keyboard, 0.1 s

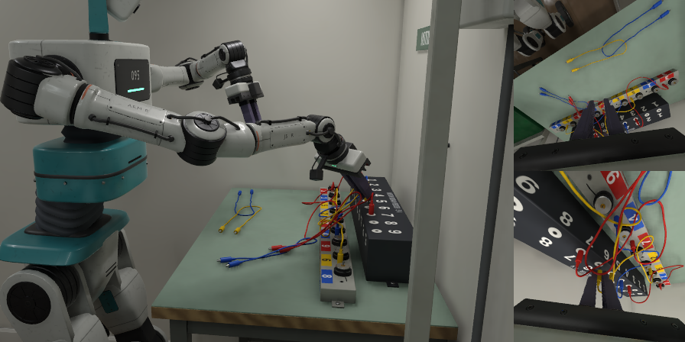R 284 334 1194, 56 71 43, -61 0 79, 11. L 9 222 1349, 30 94 -15, 46 0 89, 22. Base. Camera 1251, 0 22 97, 100 -1 0

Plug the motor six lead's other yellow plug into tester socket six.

R> f1 s1 x11
